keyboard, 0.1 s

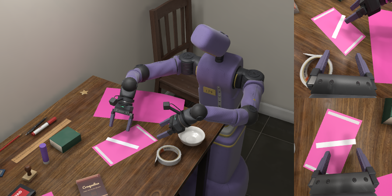R -123 991 1188, -24 79 -56, -92 0 39, 68. L 50 971 1140, -78 61 13, 16 0 99, 68. Camera 1044, -1 58 81, 100 1 0

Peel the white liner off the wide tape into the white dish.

R> a1 f1 s1 L> a2 f1 w1
